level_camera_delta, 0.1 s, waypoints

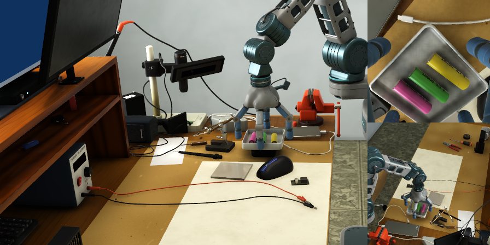R 178 699 1744, 0 100 0, -24 0 -97, 135, tips 0 -77 157, 77 0 157, 0 77 157, -77 0 157. Camera 760, -3 34 94, 100 10 0

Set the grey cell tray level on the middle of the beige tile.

R500508500500500500495t500504501i495500501m500495501r505500501
